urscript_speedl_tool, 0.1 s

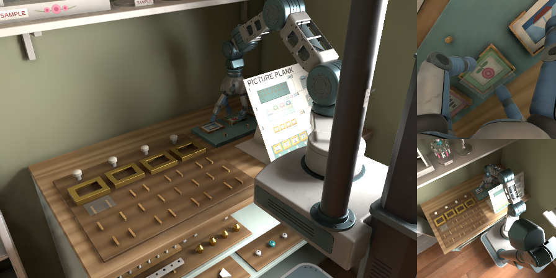R 85 596 1306, 0 100 0, -59 0 81, 51, tips 0 -34 157, 111 0 148, 0 36 157, -112 0 148. Base. Camera 645, -2 48 88, 100 4 0

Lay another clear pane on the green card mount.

speedl(in_tool([-0.003, -0.009, 0.033, 0.00, 0.00, 0.00]), a=5)
rq_move(197)
set_thumb([0.000, 0.000, 0.000])
set_index([0.000, 0.000, 0.000])
set_middle([0.000, 0.000, 0.000])
set_ring([0.000, 0.000, 0.000])
set_base([0.000, 0.000, 0.00])
